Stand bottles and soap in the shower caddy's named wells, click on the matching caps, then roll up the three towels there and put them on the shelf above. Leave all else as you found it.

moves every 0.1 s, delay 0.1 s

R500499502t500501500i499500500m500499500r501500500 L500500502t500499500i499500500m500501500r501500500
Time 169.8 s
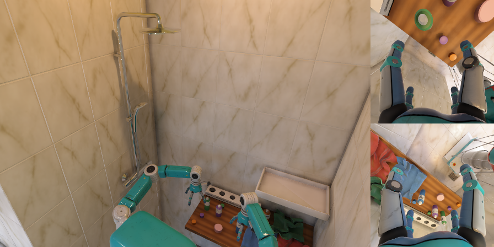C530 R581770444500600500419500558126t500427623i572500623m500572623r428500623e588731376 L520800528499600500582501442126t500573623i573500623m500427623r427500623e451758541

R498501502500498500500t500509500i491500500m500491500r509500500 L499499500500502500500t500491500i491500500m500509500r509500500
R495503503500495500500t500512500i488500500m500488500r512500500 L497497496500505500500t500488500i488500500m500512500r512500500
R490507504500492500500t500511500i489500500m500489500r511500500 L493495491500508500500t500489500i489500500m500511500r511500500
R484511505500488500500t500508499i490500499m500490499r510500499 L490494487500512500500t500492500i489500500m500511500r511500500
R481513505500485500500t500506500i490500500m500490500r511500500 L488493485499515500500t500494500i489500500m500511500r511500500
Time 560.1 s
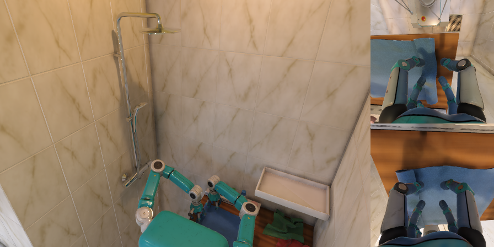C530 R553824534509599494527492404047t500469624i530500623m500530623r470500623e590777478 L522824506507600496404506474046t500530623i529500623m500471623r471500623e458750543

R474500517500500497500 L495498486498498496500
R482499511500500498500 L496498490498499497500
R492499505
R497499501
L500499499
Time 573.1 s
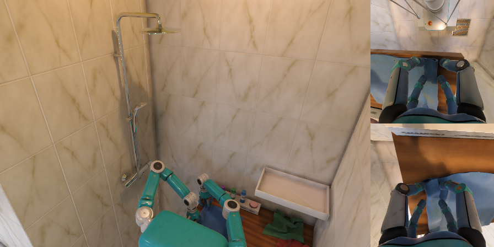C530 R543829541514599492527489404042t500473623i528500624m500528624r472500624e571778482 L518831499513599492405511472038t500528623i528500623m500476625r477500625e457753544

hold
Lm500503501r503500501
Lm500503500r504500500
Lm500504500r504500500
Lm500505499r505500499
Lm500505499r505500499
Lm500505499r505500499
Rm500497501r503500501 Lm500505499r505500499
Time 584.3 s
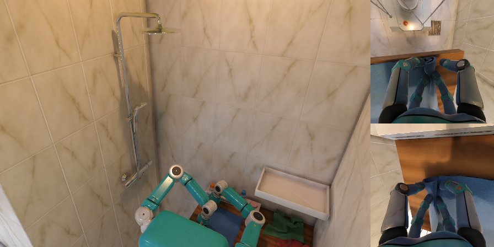C530 R552830537476596514525520405030t500472623i528500624m500515626r493500623e604789471 L526830493476596514406481472030t500528623i528500623m500485626r493500623e489748528

R503500498501500503500 L503500497502500503500
R506500496503500505500 L505501496503500505500
R508500495504500506500 L507501495503500506500
R508501495504500506500 L508502495503500506500
R508502495503500506500 L507503495504500506500
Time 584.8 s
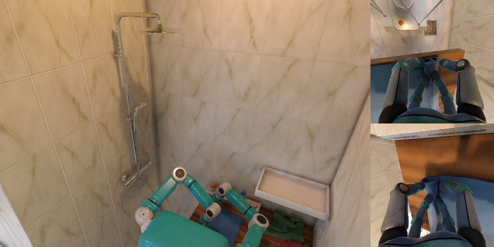C530 R555831535467592519523527407030t500472623i528500624m500515626r493500623e610793466 L530831492467592519408473470030t500528623i528500623m500485626r493500623e496750523

R508502495503500506500 L507503495504500506500
R507502496503500506500 L507503495503500506500
R505502497503500505500 L505502496502500505500
R503501498502500504500 L503502497502500503500e507509496
R502500498
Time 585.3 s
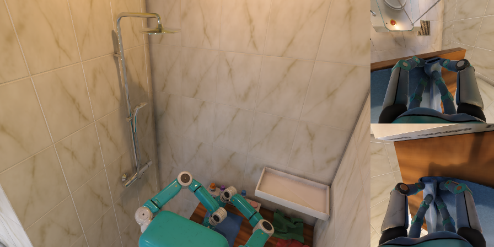C530 R558832534459588523520533408030t500472623i528500624m500515626r493500623e616798461 L532832490459588523411467469029t500528623i528500623m500485626r493500624e503754518

Rm500494498
hold
hold
R500498500500500499500t500499499i501500499m500516496r474500499 L500498499499500499500t500501500i501500500m500484496r475500499
R500497499499500498500t500499500i501500500m500518495r470500498 L500497498499500498500m500481495r471500498
R500497499499500498500i501500500m500518496r471500498 L500497499499500498500m500481495r472500497
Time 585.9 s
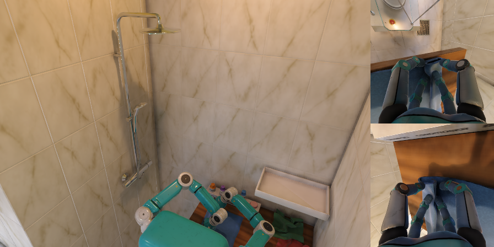C530 R558832533460589523520533408035t500472623i528500623m500520624r483500623e616798461 L533833490460589522411467469034t500529623i528500623m500481624r484500623e502754518

R500498499499500498500m500507500r491500500 L501498499499500498500m500492500r490500500
Rm500500501r501500501 Lm500500502r501500501
Rr505500502
Rm500498501r504500501
hold
